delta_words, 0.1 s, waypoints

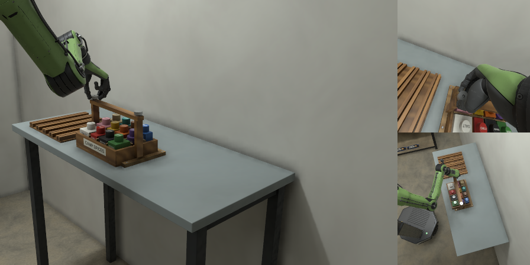R -368 378 1525, -11 99 6, 86 6 51, 19, tips 15 27 124, 24 59 125, 6 63 125, -10 40 63. Base. Camera 557, 1 32 95, 100 -4 0

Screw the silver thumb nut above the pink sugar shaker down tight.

R right 1 near 2 tipnear 1 cw 25 tipleft 7 close 14t501508498i499497499m499495499r500500498 B500500500
